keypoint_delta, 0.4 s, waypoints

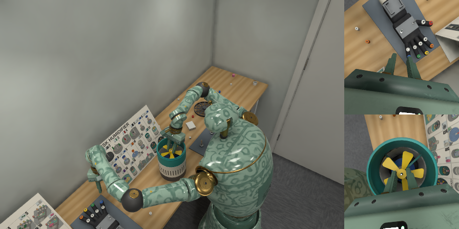R -66 1053 816, -22 94 -27, -81 -2 59, 25. L -401 1086 607, 2 94 -34, -100 -1 -8, 28. Base. Camera 1251, -4 69 72, 100 6 0

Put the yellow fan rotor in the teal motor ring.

R500499500511501493490501508 L500500500500500500500500501 B500501500
